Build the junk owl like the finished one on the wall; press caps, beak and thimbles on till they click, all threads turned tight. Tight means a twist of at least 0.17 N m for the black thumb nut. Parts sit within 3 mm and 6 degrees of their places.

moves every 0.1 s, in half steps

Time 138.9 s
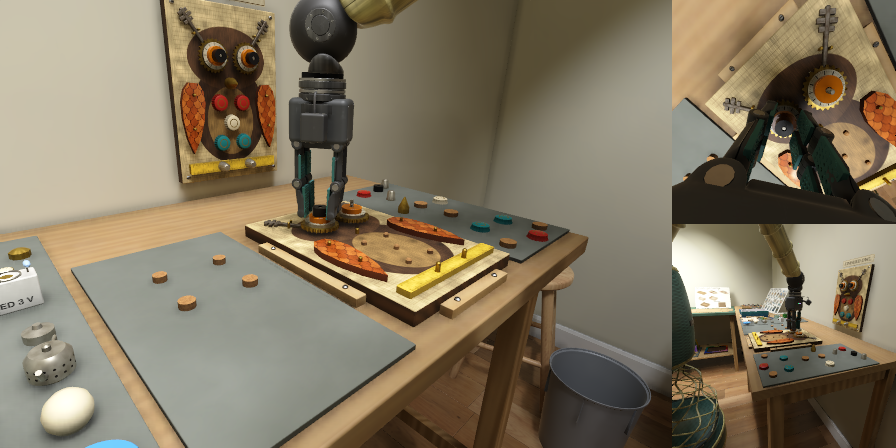C520 R498542384500600499598500478029e600421372

hold
hold
hold
R500482500e512500503
R501466503500496500500
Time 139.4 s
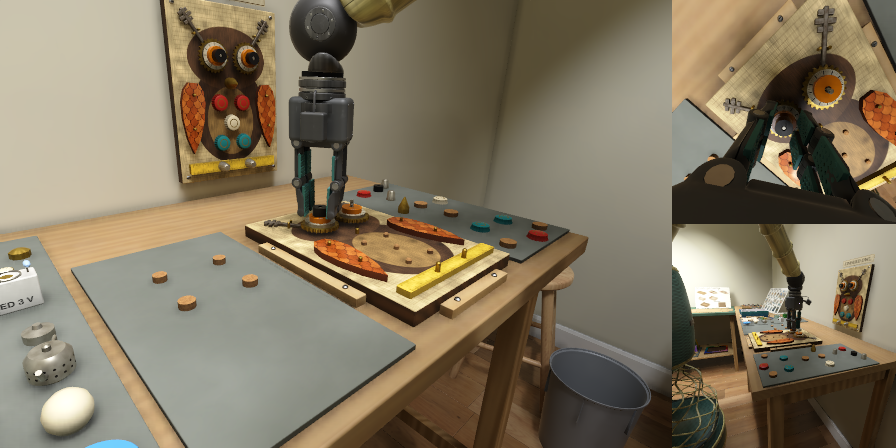C520 R498542384500600499597500478029e601421372

R510466523500476500500
R517476543500454500500
R521486556500442500500e548540541
R523492556500438500500e548544543
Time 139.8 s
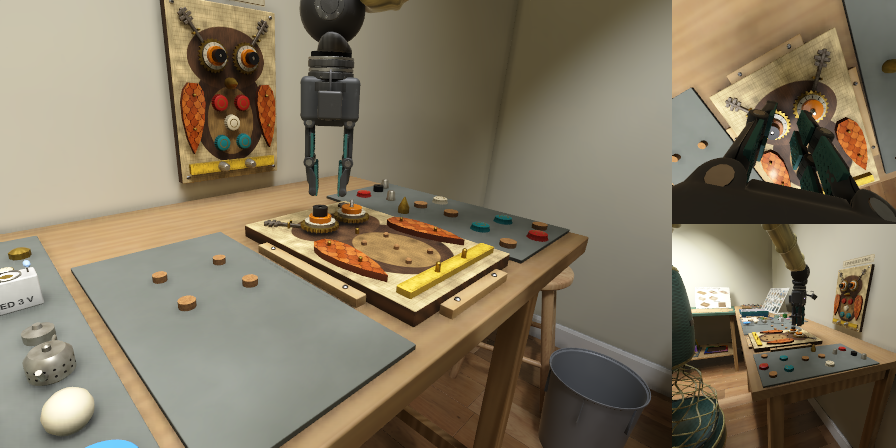C520 R501535392499600499600501507029e609425377

R525496557500438500500e541544538
R523498556500440500500e536540534
R522498558500440500500e535542531
R522500558502438501500e532540528
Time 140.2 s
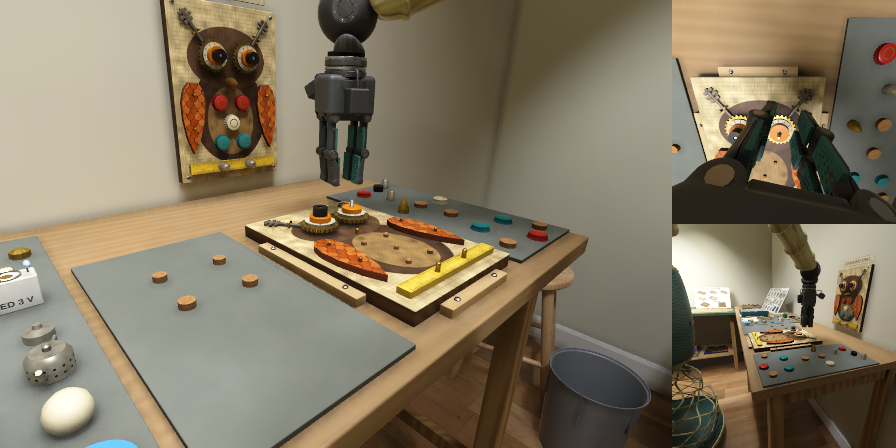C520 R506535403499600499589501546029e618435385

R523500556502438501500e530540527
R523500556501438498500e527538524
R522500558501438498500e523536522
R523500556500438500500e524536520
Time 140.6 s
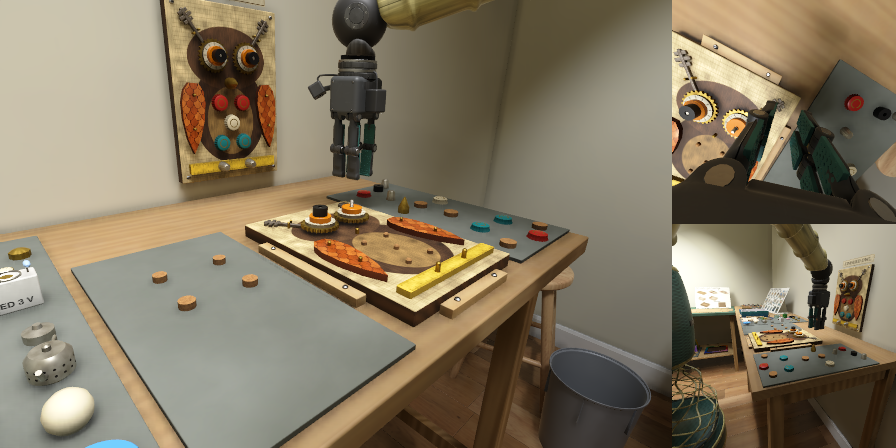C520 R512535418500600499553501585029e624444390

R523498556502440501500e523534518
R523500556502440501500
R522500558500438500500
R523500556500438500500
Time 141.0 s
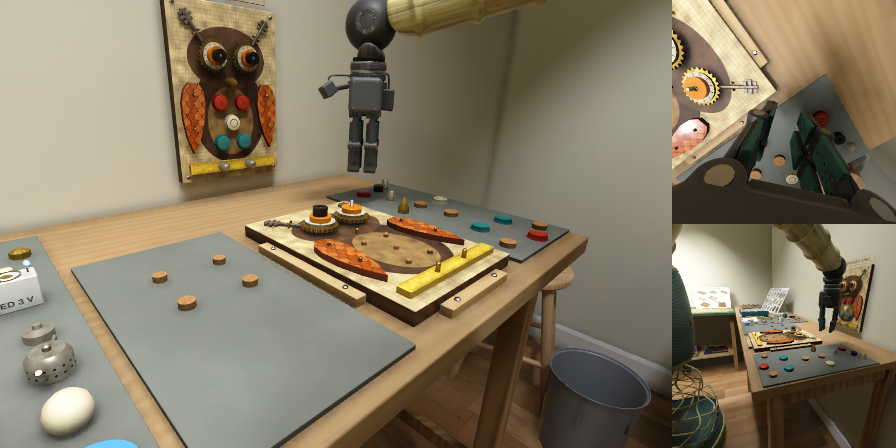C520 R516534429499600499516501599029e629451394

R523500556502438501500e516532515
R523500556502438501500e516534515
R523504556500438500500e510530513
R523504556500440500500e506526511
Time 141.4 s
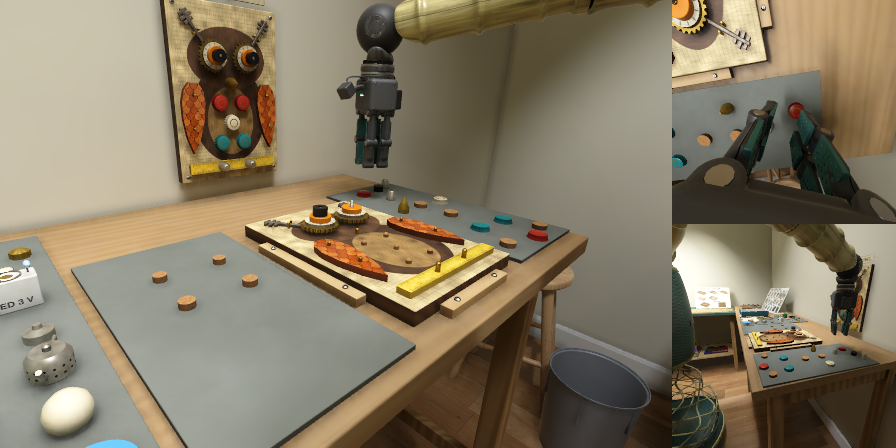C520 R522535444499600499463501593029e632458397

R523506556503440499500e506528511
R521510556502440501500
R516518545500446500500
R512520535500454500500
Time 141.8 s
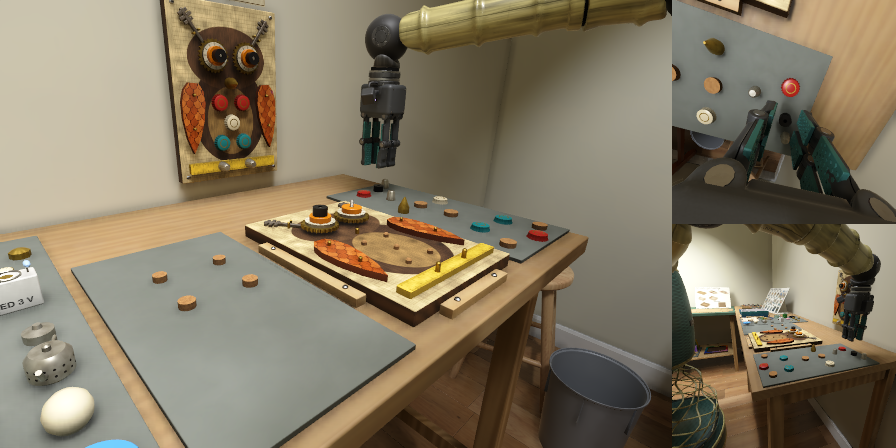C520 R527538456499600499427500569029e632464399

R507518520502468501500
R505514509502480501500
R502510501503488499500
R500506500501494498500
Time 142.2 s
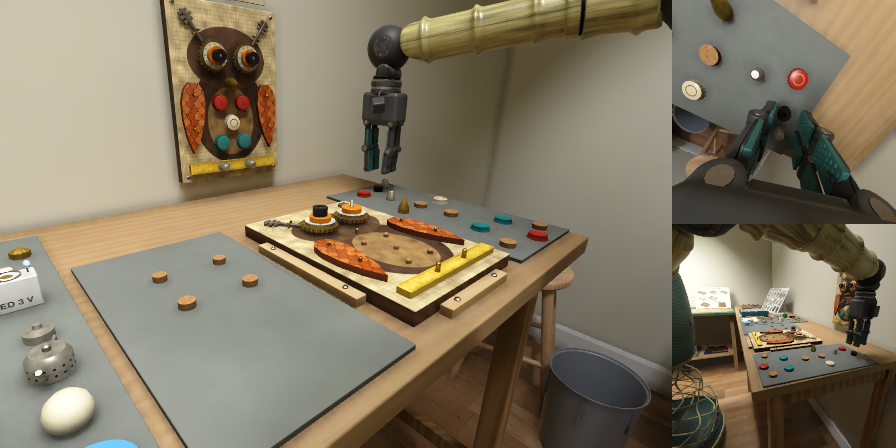C520 R528541459499600500416500554029e632466400

R498502499500498500500
hold
hold
hold
hold
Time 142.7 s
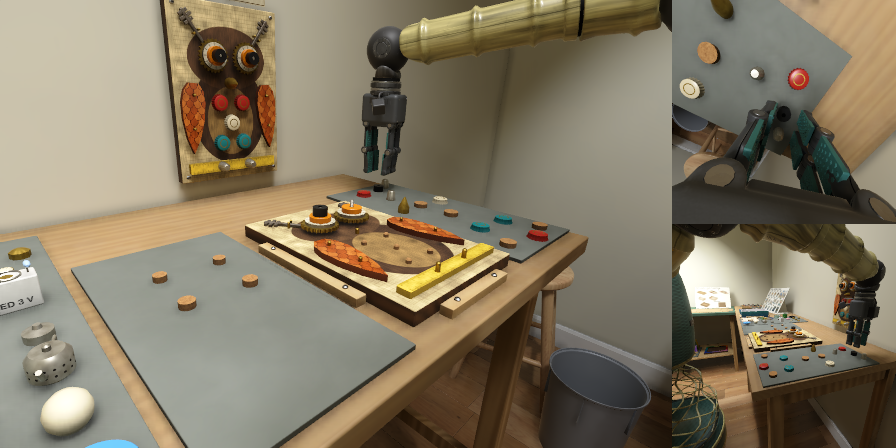C520 R528542459499600499416500554029e632466400

R501512498
R501526498500498500500e502516505
R500538500
R498540499
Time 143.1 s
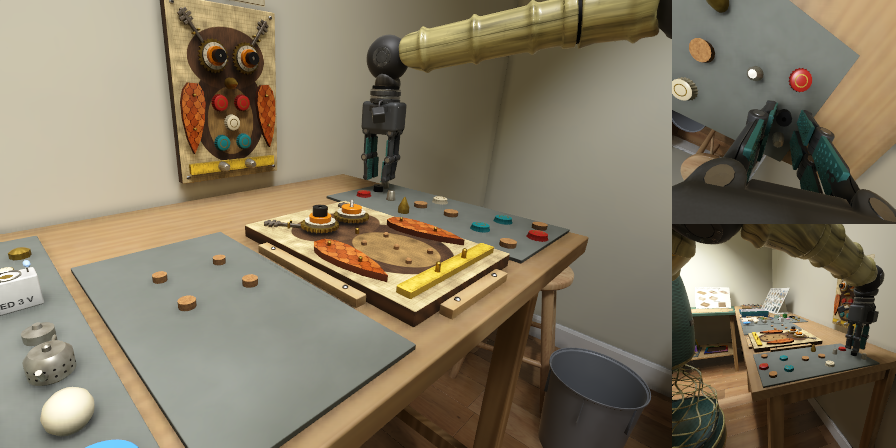C520 R528547459499600499415500553029e632468401

R499530497
R498516499
R500506500
hold
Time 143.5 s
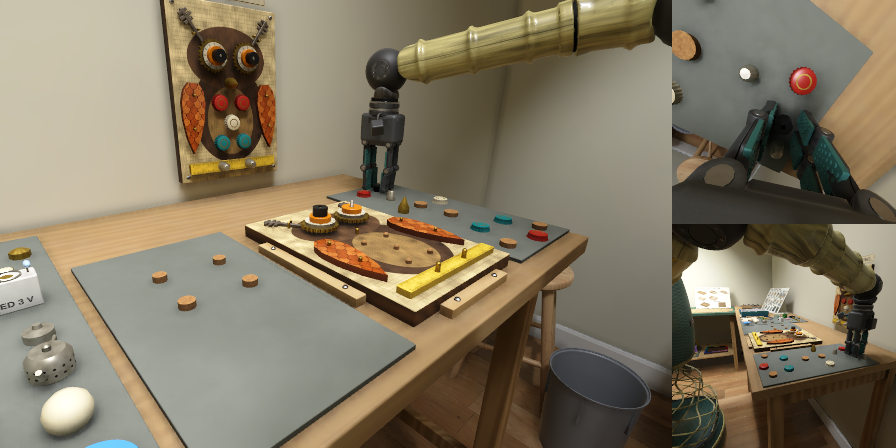C520 R528551459499600499415500553029e632470402

hold
R499498497500500500470
hold
hold
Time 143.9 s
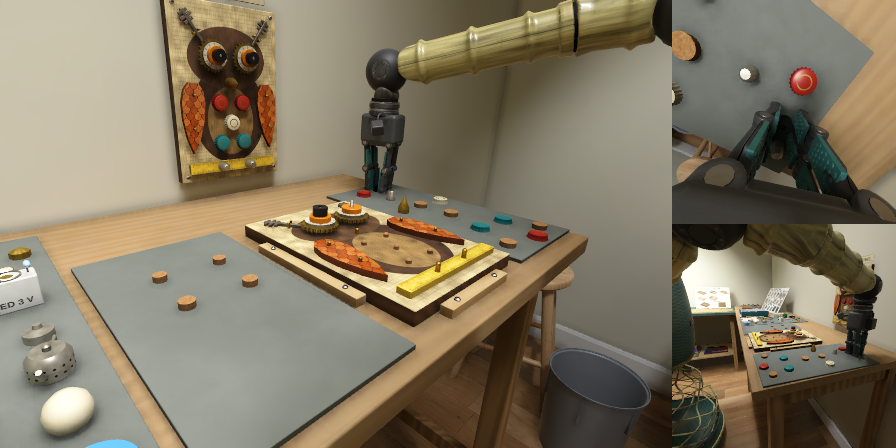C520 R528552458499600499415500553020e632470402

hold
hold
hold
R500480500
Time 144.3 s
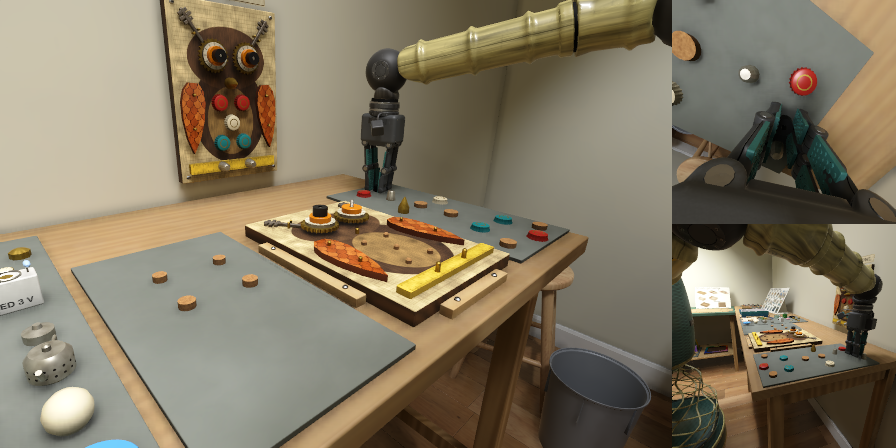C520 R528552458499600499415500553018e632470402

R500460496500496500500
R492438476502480501500e509480493
R486430454500466500500e514478491
R482442432501460498500e513478490
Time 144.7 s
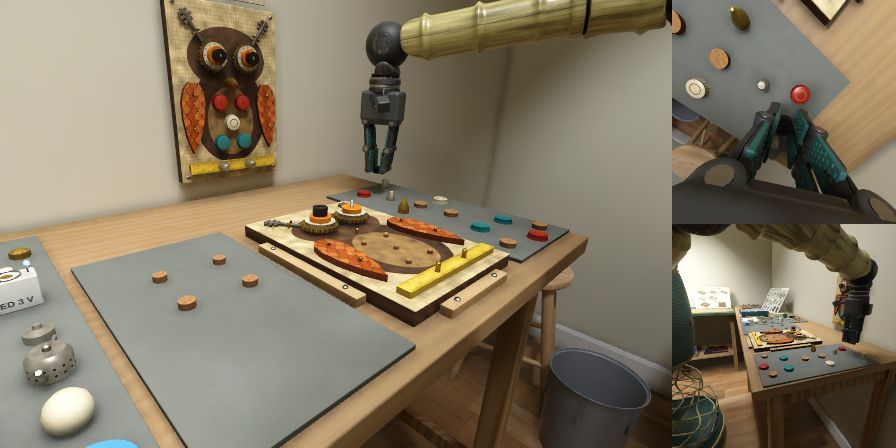C520 R526538452499600500407499537018e634466400

R477460418500458500500e512482492
R474478408498456499500e507486494
R472488403498456499500e504488495
R472496403498458499500e499492497
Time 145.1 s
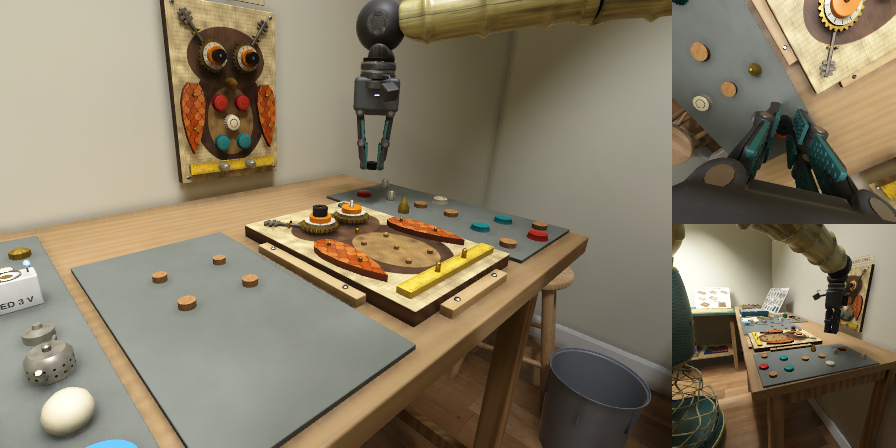C520 R521534434499600500400499509018e636462398

R472498403498458499500e496494499
R472500403497458501500
R472502403498458499500
R473502405498458499500
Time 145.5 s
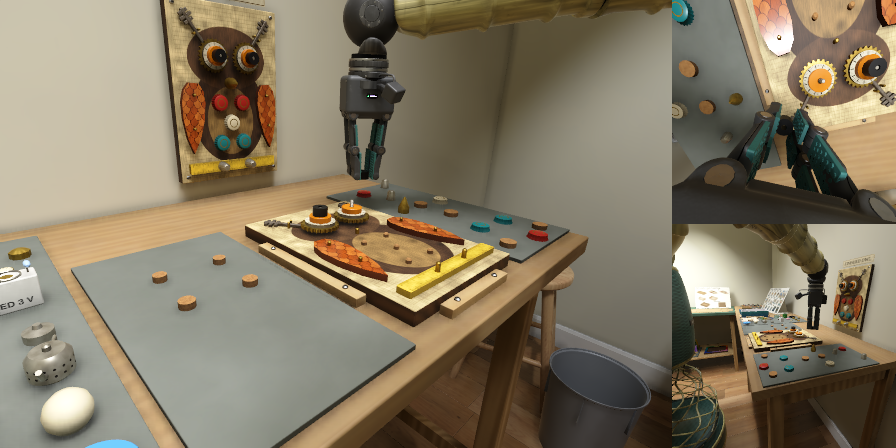C520 R515534411500600500404500473018e634460398

R474504412500462500500e483498500
R482506432499470502500
R489508452497478501500
R491506468498486499500
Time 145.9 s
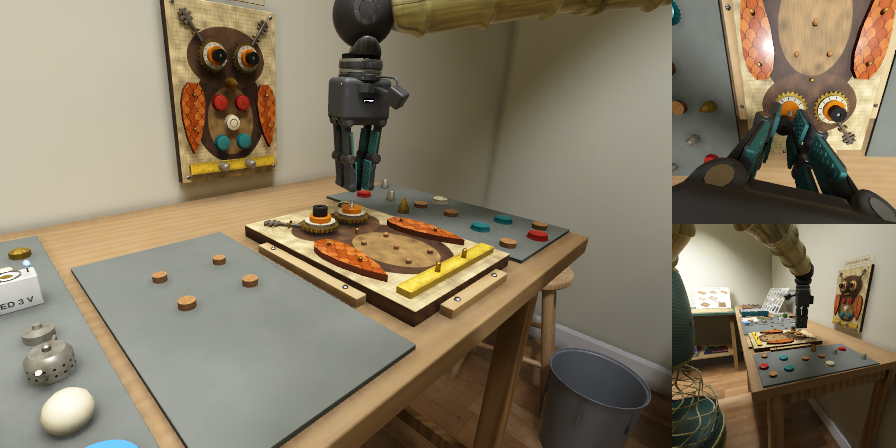C520 R511535397499600500411499454018e631459398

R493508480498492499500
R497506490500494500500
R499506497
hold
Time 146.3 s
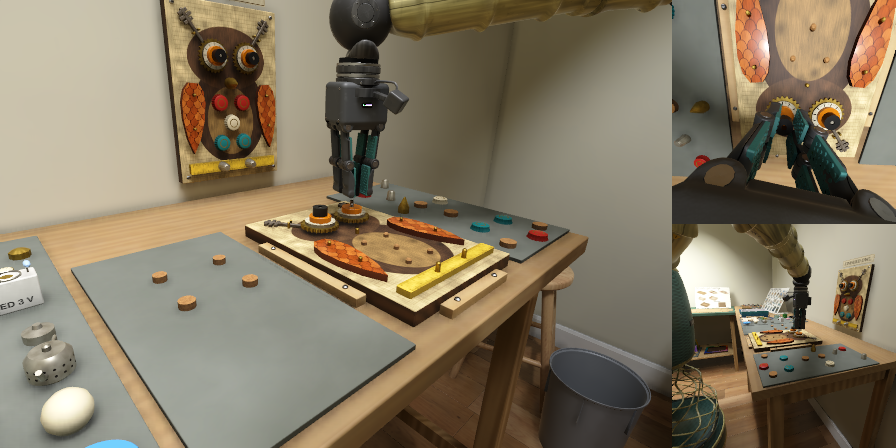C520 R510537396499600500413499451018e629459398

hold
hold
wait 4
R500504500
R502510501
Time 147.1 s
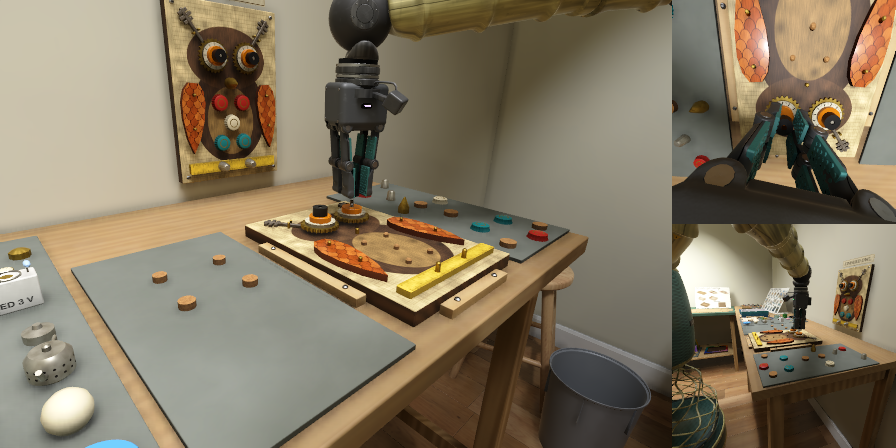C520 R510537396499600500413499451018e629459398

R502512501
R500512500
R498512499
R498512499
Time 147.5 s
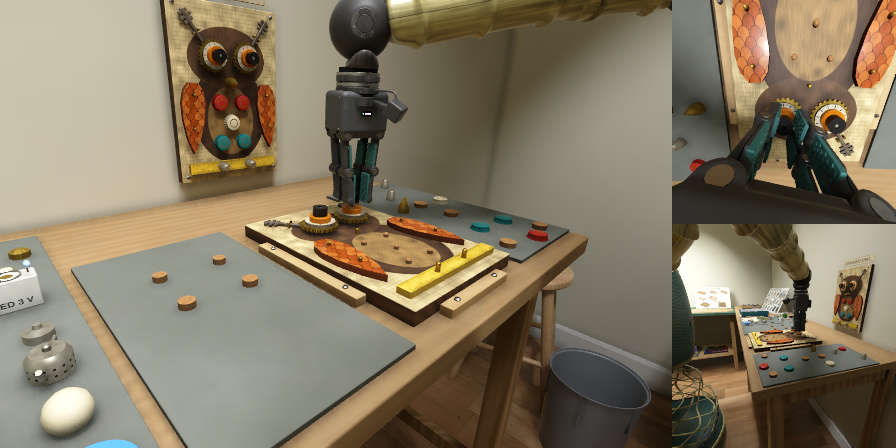C520 R511540396500600500413499451018e629460398

hold
R501502498
hold
hold
R500502500500542500500e500496500
